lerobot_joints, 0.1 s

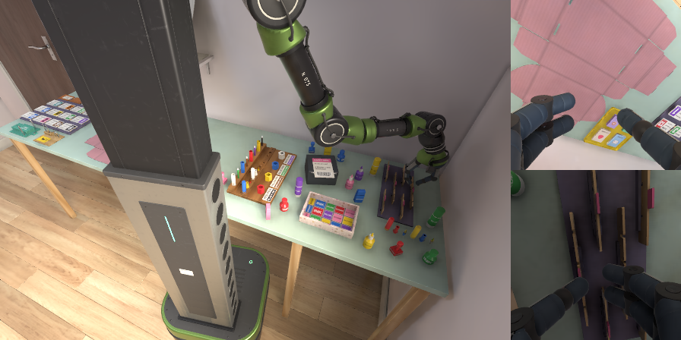R joints 69 21 69 -20 -63 -141, 257 -745 96, 2 11 -99, 22 97 12, 13, tips 0 -15 145, 12 15 147, -12 15 147. L joints 18 -8 132 -50 -101 -108, 378 428 280, 17 23 -96, -28 94 17, 39, tips 0 29 145, 12 -27 146, -12 -27 146. Torso joints 737. Base. Camera -550 -319 792, 72 16 -67, 20 -98 -1
{"right_j1.pos": 68.8, "right_j2.pos": 21.5, "right_j3.pos": 68.6, "right_j4.pos": -20.3, "right_j5.pos": -62.9, "right_j6.pos": -141.2, "right_grip.pos": 10, "right_thumb_x.pos": 0.0, "right_thumb_y.pos": -15.4, "right_thumb_z.pos": 145.3, "right_index_x.pos": 11.5, "right_index_y.pos": 14.6, "right_index_z.pos": 146.6, "right_middle_x.pos": -11.5, "right_middle_y.pos": 14.6, "right_middle_z.pos": 146.6, "left_j1.pos": 18.1, "left_j2.pos": -7.6, "left_j3.pos": 131.6, "left_j4.pos": -50.3, "left_j5.pos": -100.8, "left_j6.pos": -108.4, "left_grip.pos": 31, "left_thumb_x.pos": 0.0, "left_thumb_y.pos": 28.7, "left_thumb_z.pos": 145.2, "left_index_x.pos": 11.5, "left_index_y.pos": -27.4, "left_index_z.pos": 146.1, "left_middle_x.pos": -11.5, "left_middle_y.pos": -27.4, "left_middle_z.pos": 146.1, "t1.pos": 737.1, "forward.pos": 0.0, "left.pos": 0.0, "turn_left.pos": 0.0}

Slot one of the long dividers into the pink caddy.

{"right_j1.pos": 68.9, "right_j2.pos": 25.3, "right_j3.pos": 57.9, "right_j4.pos": -21.8, "right_j5.pos": -56.1, "right_j6.pos": -138.2, "right_grip.pos": 10, "right_thumb_x.pos": 0.0, "right_thumb_y.pos": -15.2, "right_thumb_z.pos": 145.2, "right_index_x.pos": 11.5, "right_index_y.pos": 14.7, "right_index_z.pos": 146.2, "right_middle_x.pos": -11.5, "right_middle_y.pos": 14.7, "right_middle_z.pos": 146.2, "left_j1.pos": 18.2, "left_j2.pos": -7.7, "left_j3.pos": 131.6, "left_j4.pos": -50.3, "left_j5.pos": -100.7, "left_j6.pos": -108.4, "left_grip.pos": 31, "left_thumb_x.pos": 0.0, "left_thumb_y.pos": 29.0, "left_thumb_z.pos": 145.3, "left_index_x.pos": 11.5, "left_index_y.pos": -27.8, "left_index_z.pos": 146.2, "left_middle_x.pos": -11.5, "left_middle_y.pos": -27.8, "left_middle_z.pos": 146.2, "t1.pos": 737.2, "forward.pos": 0.0, "left.pos": 0.0, "turn_left.pos": 0.0}
